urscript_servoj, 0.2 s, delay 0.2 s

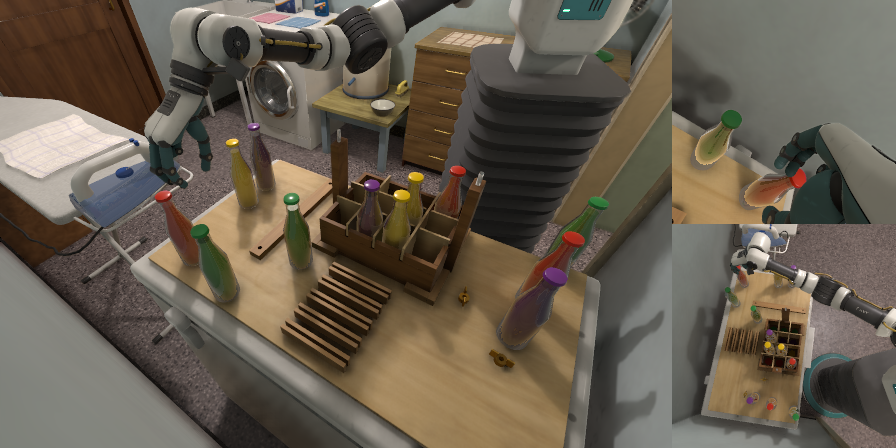R joints 46 52 51 38 -70 -6, 493 -703 1086, 0 0 -100, 90 -44 0, 39, tips 15 20 124, 24 74 125, 7 74 125, -10 40 66, -21 39 59. Torso joints 448. Base. Camera 923 -351 1425, -70 -15 -70, -18 98 -3
servoj([0.8098, 0.9112, 0.8821, 0.6648, -1.2165, -0.0989])
rq_move(151)
set_thumb([0.015, 0.020, 0.124])
set_index([0.024, 0.074, 0.125])
set_middle([0.007, 0.074, 0.125])
set_ring([-0.010, 0.040, 0.066])
set_little([-0.021, 0.039, 0.059])
set_torso([0.448])
set_base([0.000, 0.000, 0.0000])

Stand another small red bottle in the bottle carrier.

servoj([0.8052, 0.9167, 0.8808, 0.6744, -1.2132, -0.1014])
set_thumb([0.015, 0.019, 0.124])
set_middle([0.006, 0.073, 0.125])
set_ring([-0.010, 0.041, 0.066])
set_base([-0.023, -0.032, 0.0390])
